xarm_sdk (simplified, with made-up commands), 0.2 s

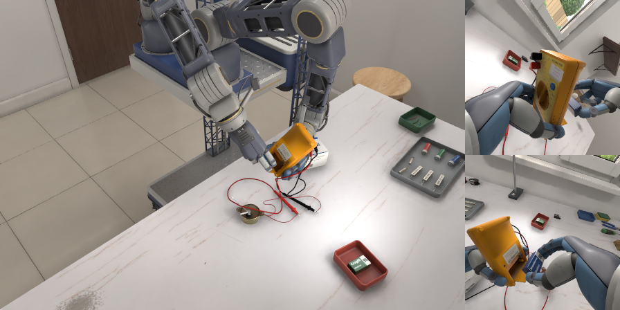R 374 499 168, -52 -6 -85, 28 93 -23, 39, tips 13 16 104, 20 68 105, 5 68 105, -9 36 47. L 324 502 126, 98 -21 5, -21 -93 29, 67, tips 13 -1 104, 17 -83 106, 3 -78 105, -11 -78 102. Camera 914 975 791, -51 -56 -66, -73 68 -1
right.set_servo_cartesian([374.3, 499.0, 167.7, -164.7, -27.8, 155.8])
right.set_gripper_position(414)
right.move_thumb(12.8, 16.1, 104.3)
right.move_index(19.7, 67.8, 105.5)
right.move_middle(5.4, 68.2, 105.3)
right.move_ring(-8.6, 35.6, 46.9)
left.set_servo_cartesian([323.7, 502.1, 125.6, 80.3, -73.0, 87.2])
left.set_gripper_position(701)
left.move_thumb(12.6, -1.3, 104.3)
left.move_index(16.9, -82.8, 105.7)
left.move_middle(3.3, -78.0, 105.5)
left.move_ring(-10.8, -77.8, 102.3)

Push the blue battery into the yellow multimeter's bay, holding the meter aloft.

right.set_servo_cartesian([364.4, 498.0, 156.1, -165.3, -27.4, 156.1])
right.set_gripper_position(262)
right.move_thumb(16.0, 47.8, 93.0)
right.move_index(18.4, 50.3, 102.4)
right.move_middle(5.0, 50.1, 100.0)
right.move_ring(-8.6, 35.6, 46.8)
left.set_servo_cartesian([323.6, 502.2, 125.7, 80.6, -73.0, 87.0])
left.set_gripper_position(541)
left.move_thumb(14.5, -38.7, 98.2)
left.move_index(17.0, -70.5, 107.8)
left.move_middle(3.2, -67.1, 104.1)
left.move_ring(-10.6, -71.6, 102.5)
